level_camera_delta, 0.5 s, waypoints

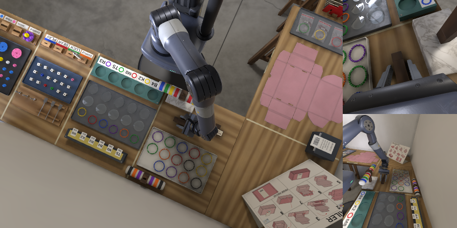R 44 1093 36, -52 82 23, 40 0 92, 43. Base. Camera 1108, -1 100 7, 100 1 0

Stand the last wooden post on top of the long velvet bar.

R500500500500500500457 B500500500
